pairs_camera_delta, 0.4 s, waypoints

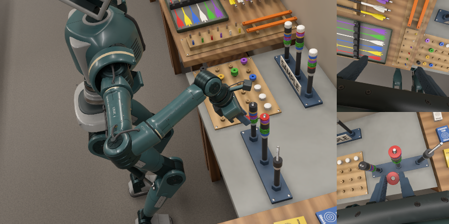R 236 17 1356, 60 46 65, 21 69 -69, 28. L 162 -622 1773, 16 68 72, 20 69 -70, 110. Base. Camera 2049, -16 -68 -72

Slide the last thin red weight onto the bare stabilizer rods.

R: position x=+81 y=+73 z=-85 rotation rx=-0.3 ry=+0.2 rz=+0.0 grip=-12 | L: position x=+0 y=+0 z=-1
